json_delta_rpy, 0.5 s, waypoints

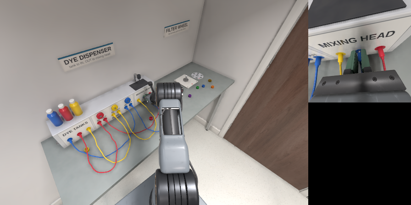R 654 -298 58, 86 7 -51, 9 -100 1, 12. Base. Camera 6 117 747, 57 -43 -70, -60 -80 0

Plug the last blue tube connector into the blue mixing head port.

{"arm": {"position": {"x": -11.6, "y": -0.6, "z": -1.2}, "rotation": {"roll": 0.3, "pitch": -6.9, "yaw": 0.1}, "grip": 0.29}, "base": {"forward": -0.2, "left": 0.0, "turn_left": -0.1}}
